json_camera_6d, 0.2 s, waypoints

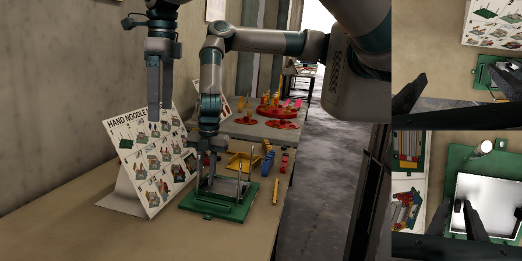R 32 170 1068, -5 96 28, 93 15 -34, 29. L -84 -50 761, -5 96 27, 12 -26 96, 128. Base. Camera 483, 5 -96 -27
{"right": {"position": [0.032, 0.170, 1.068], "rotation": [0.367, -0.239, 0.899, 0.929, 0.145, -0.341], "gripper": 0.029}, "left": {"position": [-0.084, -0.050, 0.761], "rotation": [-0.991, -0.076, 0.106, 0.122, -0.263, 0.957], "gripper": 0.128}, "base": [0.000, 0.000, 0.000]}

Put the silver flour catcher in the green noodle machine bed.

{"right": {"position": [0.032, 0.170, 1.068], "rotation": [0.359, -0.238, 0.902, 0.932, 0.140, -0.334], "gripper": 0.044}, "left": {"position": [-0.085, -0.049, 0.760], "rotation": [-0.991, -0.077, 0.106, 0.123, -0.262, 0.957], "gripper": 0.128}, "base": [0.001, 0.000, 0.001]}
